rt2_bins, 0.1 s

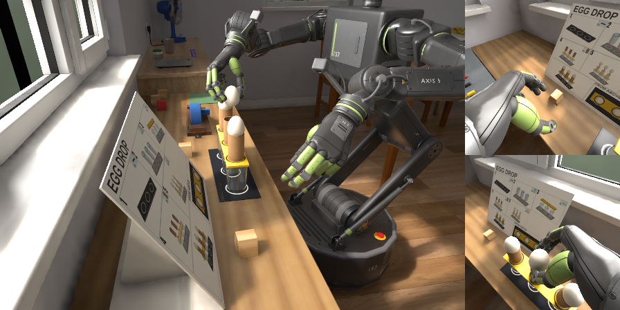R 600 167 229, -6 51 -86, 99 12 0, 38, tips 16 18 125, 24 71 125, 6 71 126, -10 41 59, -22 41 53. L 584 467 161, 45 -35 -82, -62 -78 -1, 61, tips 15 -9 125, 24 -85 125, 6 -85 126, -10 -40 66, -22 -39 59. Base. Camera 898 934 482, -32 -82 -46, -93 37 -1

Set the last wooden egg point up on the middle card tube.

0 128 129 122 128 128 128 195 128 128 128 128 128 128 128 128 128 128 128 128 128 128 128 128 128 128 128 128 128 93 128 128 128 128 128 128 128 128 128 128 128 128 128 128 128 128 128 128
